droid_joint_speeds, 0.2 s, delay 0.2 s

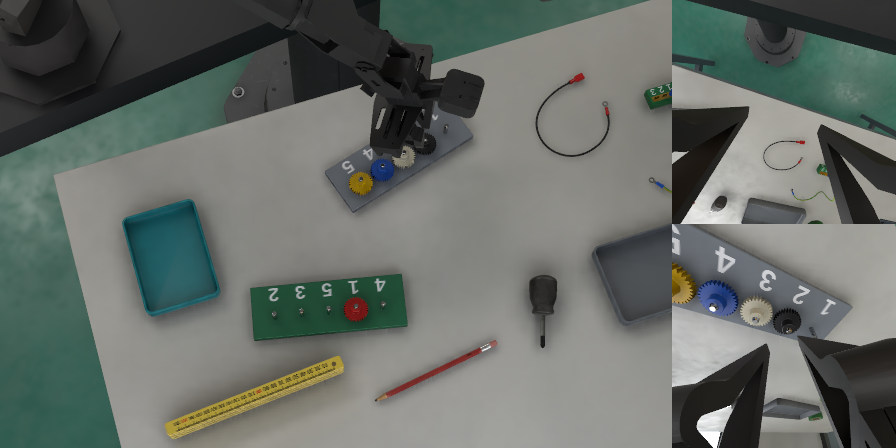R joints 47 32 84 1 43 -1, 434 -63 61, 24 27 -93, -74 67 1, 28. L joints 54 18 81 2 83 51, 313 112 173, -5 1 -100, 5 100 1, 66. Camera 951 -413 1416, -31 13 -94, 42 91 -1

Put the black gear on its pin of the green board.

[0.00, 0.00, 0.00, -0.01, -0.01, 0.00, 0.58, 0.00, 0.00, 0.00, 0.00, 0.00, 0.00, 0.00]
